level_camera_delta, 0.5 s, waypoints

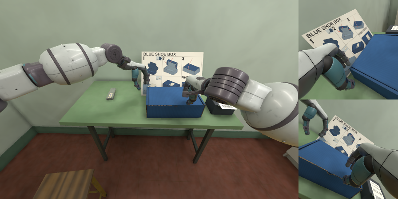R 190 329 456, 1 94 34, 1 -34 94, 31, tips 21 32 153, 30 83 154, 6 83 154. L -40 347 617, 24 97 -8, -59 8 -80, 52, tips 21 -20 153, 30 -92 155, 6 -93 155. Base. Head 2 37. Camera 1253, 0 60 80, 100 0 0

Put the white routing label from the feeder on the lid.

R624490505533502499490t499502500i500500501m500499501 L525482490508516513468t500481500i500515500m500517500 B500500500
